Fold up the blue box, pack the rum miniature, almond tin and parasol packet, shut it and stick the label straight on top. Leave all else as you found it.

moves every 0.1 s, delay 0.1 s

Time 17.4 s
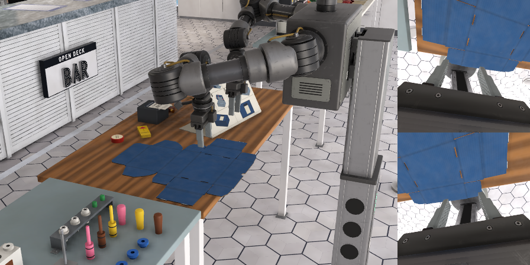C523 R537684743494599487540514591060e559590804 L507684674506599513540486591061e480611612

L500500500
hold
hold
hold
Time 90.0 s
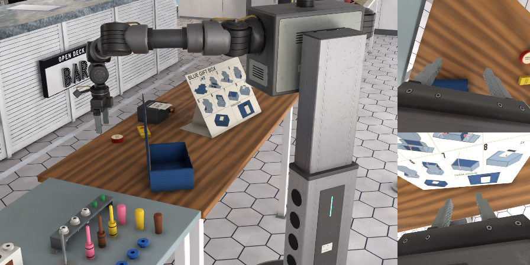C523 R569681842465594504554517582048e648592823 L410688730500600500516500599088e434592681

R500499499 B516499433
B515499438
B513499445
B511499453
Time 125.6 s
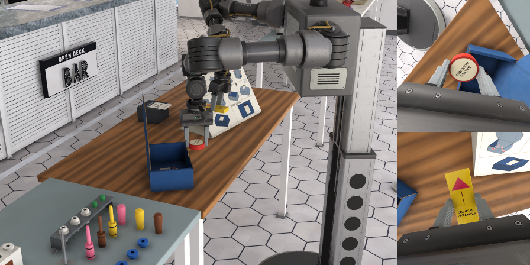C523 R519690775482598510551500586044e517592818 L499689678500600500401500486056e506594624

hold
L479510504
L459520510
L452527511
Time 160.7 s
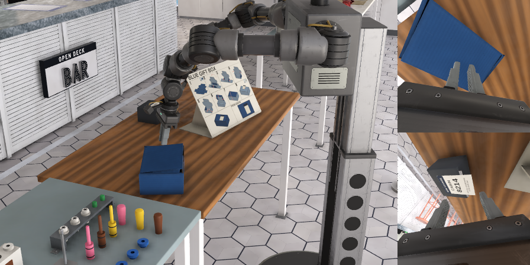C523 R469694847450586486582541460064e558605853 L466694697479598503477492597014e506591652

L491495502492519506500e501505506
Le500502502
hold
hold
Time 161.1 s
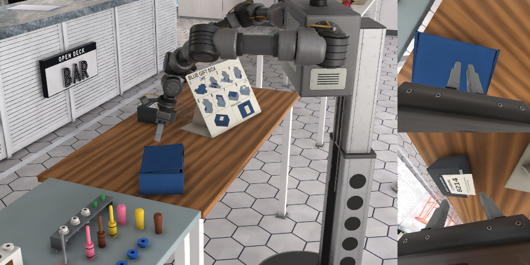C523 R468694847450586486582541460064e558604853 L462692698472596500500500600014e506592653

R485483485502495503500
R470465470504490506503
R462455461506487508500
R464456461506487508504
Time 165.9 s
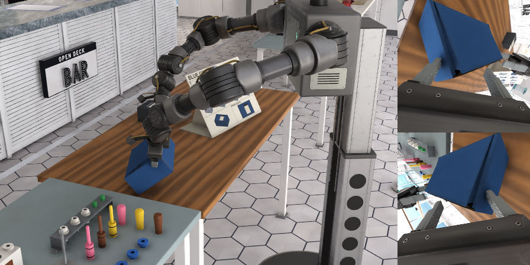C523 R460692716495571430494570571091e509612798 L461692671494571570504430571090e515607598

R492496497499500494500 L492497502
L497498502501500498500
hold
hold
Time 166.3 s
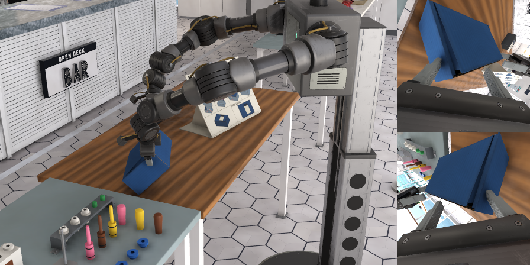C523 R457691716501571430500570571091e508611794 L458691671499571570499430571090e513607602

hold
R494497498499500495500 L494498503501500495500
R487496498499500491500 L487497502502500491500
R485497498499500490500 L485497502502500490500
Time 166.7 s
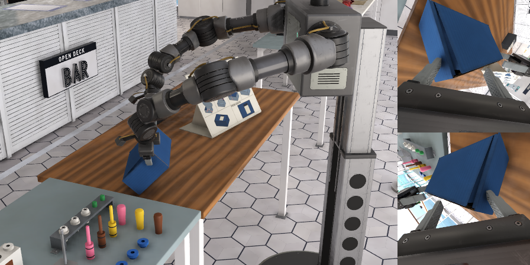C523 R455690716505571430504570571091e507611788 L456690671504571570494430571090e511608607

R489498497499500492500 L489499502501500492500
R494498497499500495500 L494499503
R500499497499500499500
R507500498499500505500 L507501503501500504500
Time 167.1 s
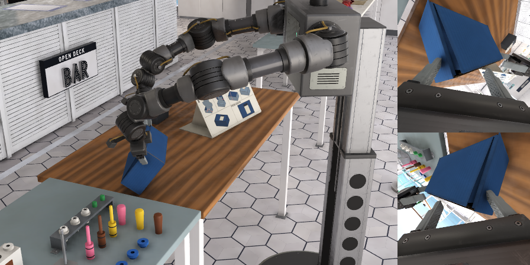C523 R452690716510571430509569572091e505611780 L453690671509571570489431571090e509610615

R514501498498500510500 L514502503501500510500
R521504498498500515500 L522504503501501515500
R525505498498500518500 L525505503501501518500e519496454
R527507497498500519500e516507542 L527507503501500519500e519500459
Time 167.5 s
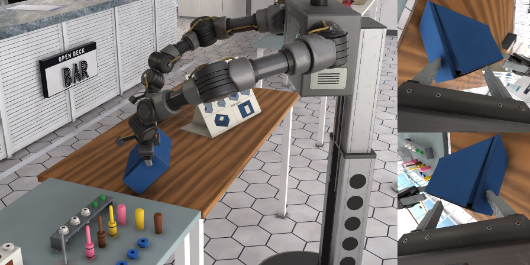C523 R460692716496571430495570572091e509613797 L460692671496571570503430572090e515608599

R526508498498499519500 L526508503501500519500
R526510498498499519500 L525510503501500520500
R525512498498500519500 L525512503501500520500
R524513498498500519500 L524513503501500519500
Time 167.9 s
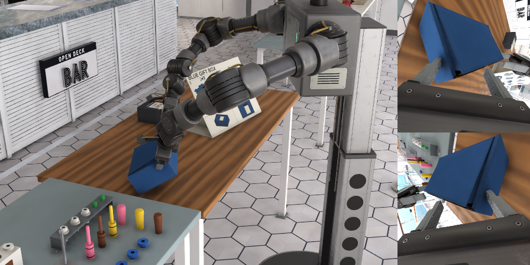C523 R470697716477568430476566571091e516617810 L471697671476568569522434572091e522611586

R523515498498500519500 L522514503502501519500
R521517498498500518500 L521516503502501518500
R518516497498499517500 L518516503501500517500
R515515498499499515500 L515515503501500516500
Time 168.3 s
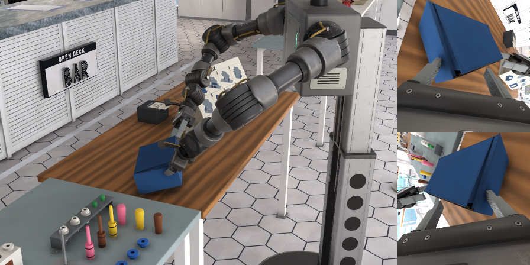C523 R478703716461559430460558571091e523628815 L479704671459559569538442572091e530621580

R513515498499499514500 L513515503501501514500
R511513497498499512500 L511514503501501512500e509522502
R508510498498500509500 L508511502501501509500
R505506502 L505506498
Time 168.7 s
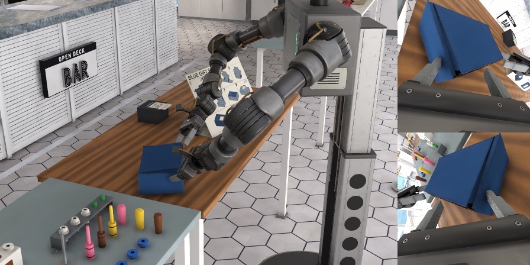C523 R482709716451552430451550571091e529637816 L483709671450552569548450572090e534630580

R502500508499499502500 L503500494501501502500
R500490515 L501489489
R500481520499500500490e503482519 L501478488501500500479
R500474522 L500471497500499499500
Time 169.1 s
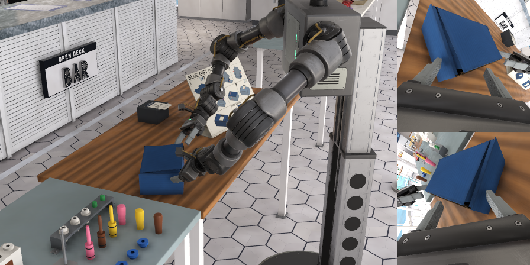C523 R483706721451550429449550570090e531634821 L484705668449550570549450571090e536627576

R500472523500500500480 L499474509497498497464
R499470524 L497484523489495491500
R499472522 L496494533482491484467e455468541
R499482515 L495499539477489480500e441458568
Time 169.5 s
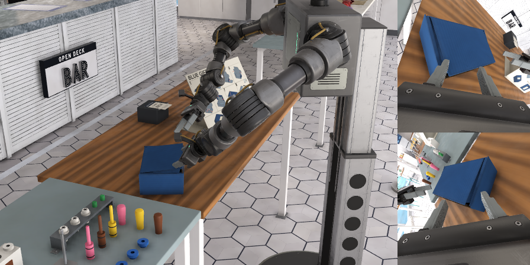C523 R483694731450550429450550570070e534624831 L483698675452565559538454581046e526617583

L495502539474487478482
R500500501 L494502539472486478500
L495503537471485478486
L497509532474487480500
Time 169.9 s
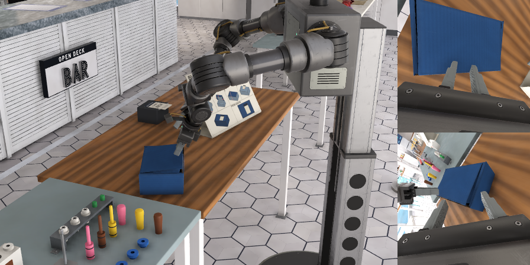C523 R483692732451550429449550570070e534623832 L481700691469593522511481598014e507602624

L500517526479489483500
L501519516488493490500
L501515506495497496500
L501511499
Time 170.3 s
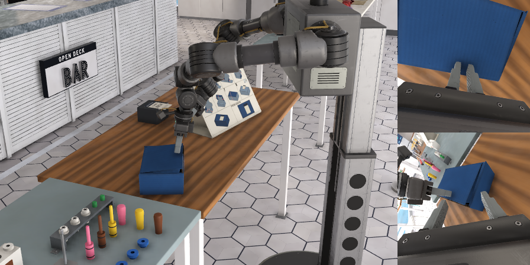C523 R483692732451550429449550570070e534623832 L480706699483599500499500600014e507605649

L501509498
L500506499
hold
hold
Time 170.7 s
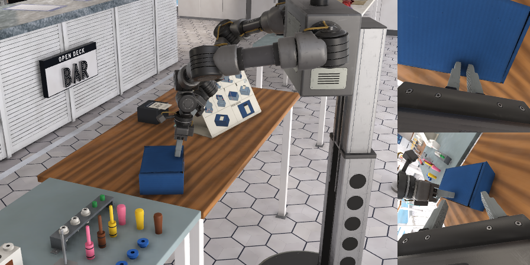C523 R483692732451550429449550570070e534623832 L481708699483599500499500600014e507607650

hold
R482499520504506494500 L500503500500499500500
R464497541507512487500 L500506500500498500500
R455495552508515484500e491465504 L500506501
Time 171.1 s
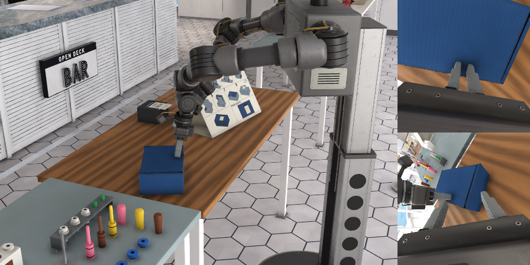C523 R476692740450558435460551576070e534617833 L481709699483599500497500600014e507608650

R456497552509515484497e489466500 L500505501
R457496552509515484500e487470495 L500503500
R457495551509515483500e484473489 L499499500
R457495551509515483500e481476483 L496485499500500501500
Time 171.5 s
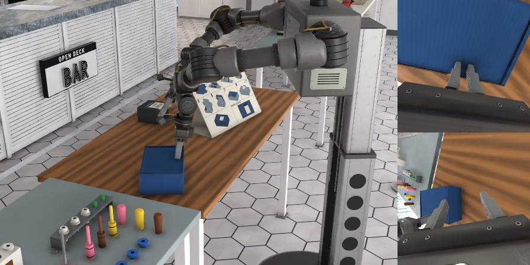C523 R458690762454576454489547588067e529605832 L481710699483599499497500600014e507609650

R458496551509515484500 L491470500
R462501551508514486500 L481467499500500503500
R464505553506513489500 L471471499500500505500
R470512553502512492500 L464475498500500507500
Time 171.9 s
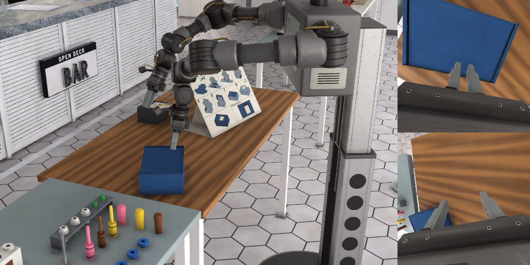C523 R441690784463588470516538591067e520600822 L473698699479598499497500600014e506600649

R479516551498513494500 L465477499500500507500
R495513547494519496500 L478485500
R510507543491526496500
R522501541489530496500
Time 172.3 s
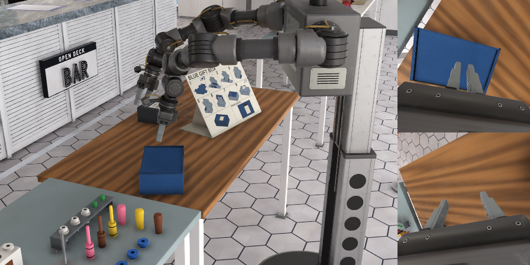C523 R438695804462589473543542580067e522606823 L463692698473596500497500600014e506597650

R527499539487532496500
R528499538487532496500
R527500539487533495497e535501533
R527500539486533495500e534500529 Le499497500
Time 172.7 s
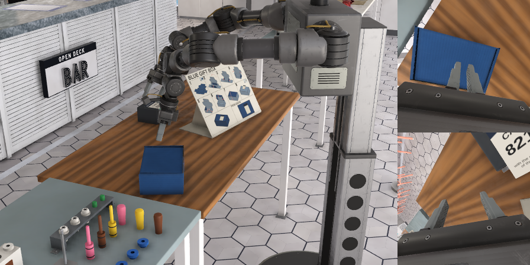C523 R449695821456587476576550542067e537607839 L464692699473596499497500600014e506597650

R528499538486533495500
R529499539486534495500
R528499538487533495500
R528500539487533495500
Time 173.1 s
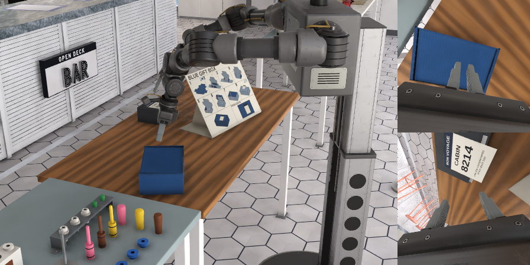C523 R461694837452586482588547491064e551608849 L464692699473596500497500600014e506596651

R526500536487531496500
R517500523492520497500
R506499508497507499500
hold
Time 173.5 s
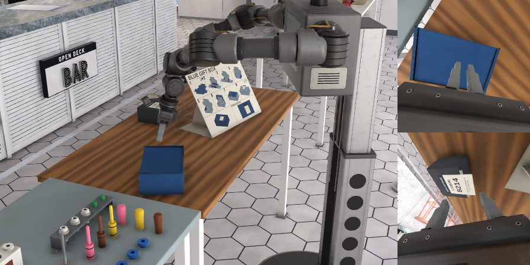C523 R468694847450586486582541460064e559607853 L464692699473596499497500600014e506596651

hold
hold
hold
R494511495500499500500
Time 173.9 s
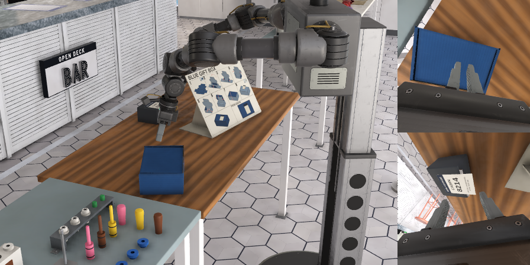C523 R468694847450586486582541460064e559607853 L464692698473596500497500600014e506596651

R488522491500498500500
R484529490500497499500
R484528494
R485529498500499500500
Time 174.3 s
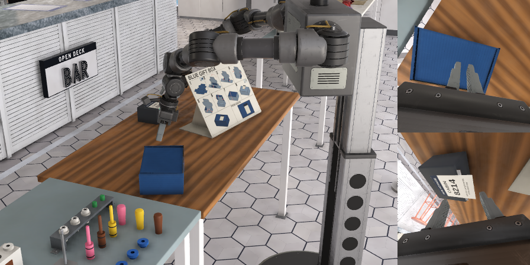C523 R462705843452586484584540463064e550614847 L464692698473596500497500600014e506596651

R488526503
R491517504
R493504504
R494492503
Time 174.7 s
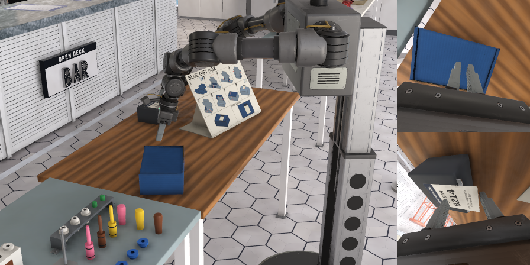C523 R458712845451586484584540463064e544620841 L464692699473596499497500600014e506596651

R495485502
R492483503
R491487504
R494493502
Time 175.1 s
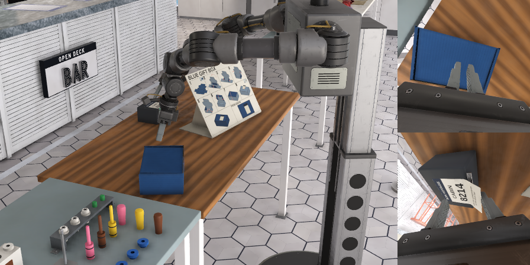C523 R455706846452586484584540463064e543617841 L464692698473596500497500600014e506596651

R499499500500500500483
R505503497
R508504496500500501466
R509503497
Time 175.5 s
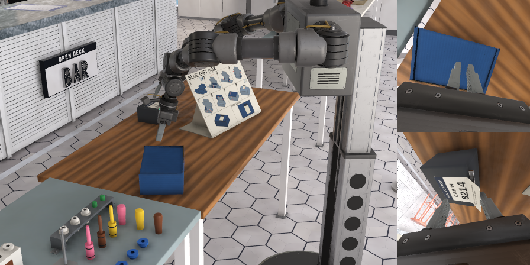C523 R456707845451586484584540463048e544617842 L464692698473596499497500600014e506596651

R508503497500500500466
R508503497
R506503497e504497504
R503502498
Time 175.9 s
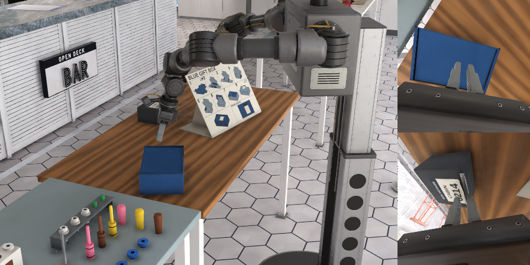C523 R460708844451586484584541463014e547616844 L464692698473596499497500600014e506596651

hold
hold
R501500500500500500486
hold
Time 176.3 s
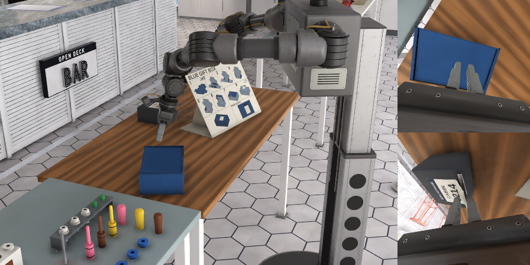C523 R460709844451586484584540463013e547616844 L464692698473596500497500600014e506596651

hold
hold
R503500499
R502493499
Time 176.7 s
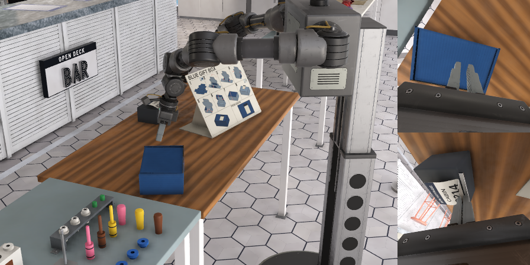C523 R460708844451586484583541463000e547616845 L464692698473596500497500600014e506596651

R500483500
R500471500
R503464498
R506455497
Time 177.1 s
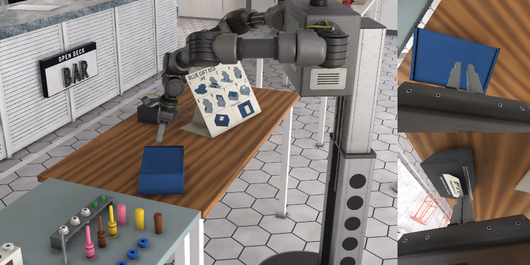C523 R460698844451586484584541463000e550610848 L464692699473596499497500600014e506596651

R508454496
R506470498
R502488499
hold
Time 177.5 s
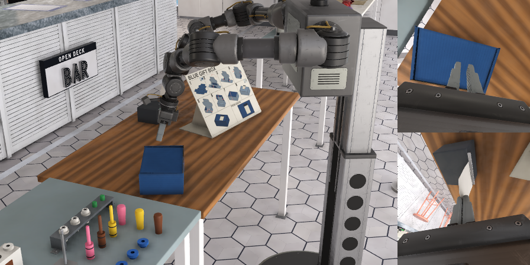C523 R463685843451586484584541463000e555604852 L464692698473596500497500600014e506596651

hold
hold
hold
R501499499
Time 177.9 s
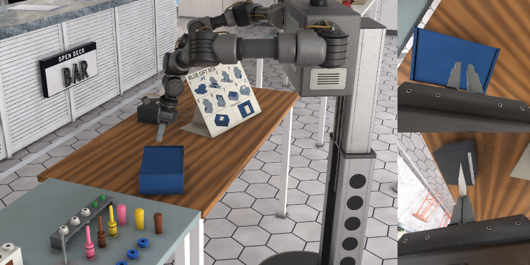C523 R462685843451586484584540463000e555604852 L464692698473596499497500600014e506596651

hold
hold
hold
R484494480501498503500
